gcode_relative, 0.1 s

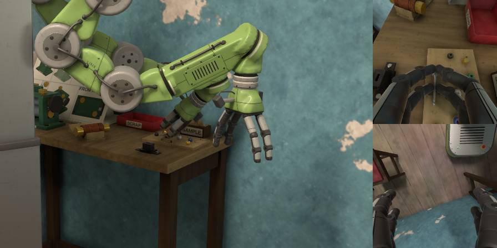R 348 -371 981, 0 0 -100, 0 100 0, 126, tips 18 -74 147, 18 74 147, -18 74 147, -18 -74 147. L 541 204 868, -28 61 -74, 91 42 0, 0, tips 18 7 147, 18 -6 147, -18 -8 147, -18 8 147. Base. Camera -628 -1428 1395, 59 77 -24, 80 -60 3

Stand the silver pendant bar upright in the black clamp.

T2 G91 G1 X-2.7 Y-0.7 Z9.1 A-1.4 B-0.6 C1.0 S0.0
